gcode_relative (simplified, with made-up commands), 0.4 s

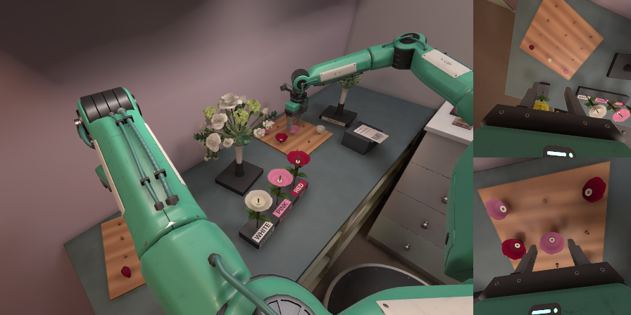R 672 -365 65, 0 0 -100, -20 -98 0, 64. L 707 385 284, 1 -1 -100, -7 -100 1, 53. Base. Camera 349 553 687, 44 -62 -65, -83 -56 -3

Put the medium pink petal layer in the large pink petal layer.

T1 G91 G1 X0.4 Y0.0 Z-16.5 A0.5 B0.2 C-0.5 S64.0
